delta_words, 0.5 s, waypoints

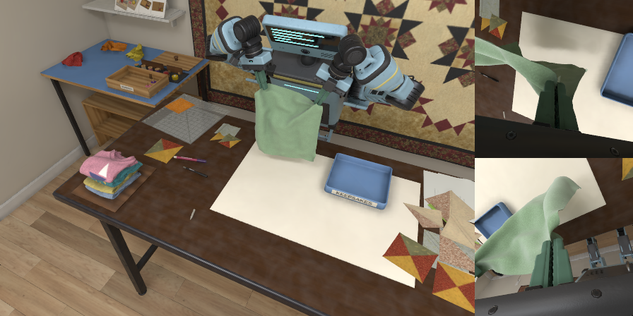R 89 575 1017, 30 94 -14, -67 31 67, 2. L 275 583 922, -29 94 16, 85 33 -42, 2. Base. Camera 900, -1 68 74, 100 1 0

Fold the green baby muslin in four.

R right 6 up 11 away 4 cw 2 open 3 L right 6 up 16 away 1 tipaway 1 cw 2 tipleft 1 close 2 B500500500
